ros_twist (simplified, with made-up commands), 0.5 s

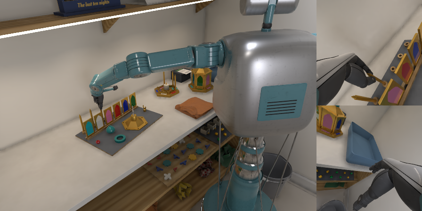R 399 -253 142, 0 0 -100, 100 0 0, 96, tips 15 -12 123, 21 106 124, 4 106 125. L 255 789 110, 5 2 -100, -88 -47 -5, 0, tips 15 -38 124, 16 -58 125, 6 -44 69. Base. Camera -878 512 733, 87 -4 -50, -8 -100 -6

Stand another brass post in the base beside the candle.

right_twist: {linear: {x: 0.000, y: 0.000, z: 0.000}, angular: {x: 0.00, y: 0.00, z: 0.00}}
right_gripper: {position: 0.096}
right_thumb: {thumb_x: 0.000, thumb_y: 0.000, thumb_z: 0.000}
right_index: {index_x: 0.000, index_y: 0.000, index_z: 0.000}
right_middle: {middle_x: 0.000, middle_y: 0.000, middle_z: 0.000}
left_twist: {linear: {x: 0.000, y: 0.000, z: 0.028}, angular: {x: 0.00, y: 0.00, z: 0.00}}
left_gripper: {position: 0.000}
left_thumb: {thumb_x: 0.000, thumb_y: 0.000, thumb_z: 0.000}
left_index: {index_x: 0.000, index_y: 0.000, index_z: 0.000}
left_middle: {middle_x: 0.000, middle_y: 0.000, middle_z: -0.006}
cmd_vel: {linear: {x: 0.000, y: 0.000}, angular: {z: 0.000}}
